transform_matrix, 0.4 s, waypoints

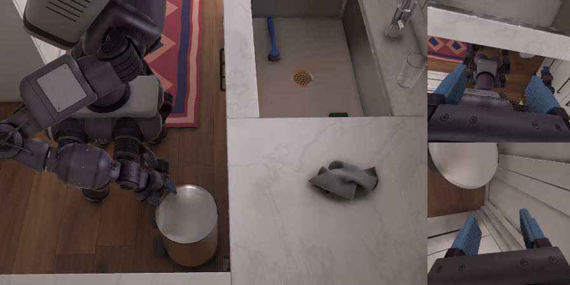R 297 -485 680, 50 4 -86, 81 32 49, 63. L 553 -41 1189, 0 0 -100, 0 -100 0, 94. Camera 473 -1083 1971, -1 52 -85, 100 -1 -1
right matrix: -0.300 0.812 0.501 0.297 0.945 0.323 0.042 -0.485 -0.127 0.487 -0.864 0.680; gripper: 0.063
left matrix: 1.000 0.000 -0.001 0.553 0.000 -1.000 0.000 -0.041 -0.001 0.000 -1.000 1.189; gripper: 0.094

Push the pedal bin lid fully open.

right matrix: -0.072 0.713 0.697 0.193 0.992 0.121 -0.022 -0.446 -0.100 0.690 -0.717 0.567
left matrix: 1.000 0.000 0.000 0.553 0.000 -1.000 0.000 -0.041 0.000 0.000 -1.000 1.189
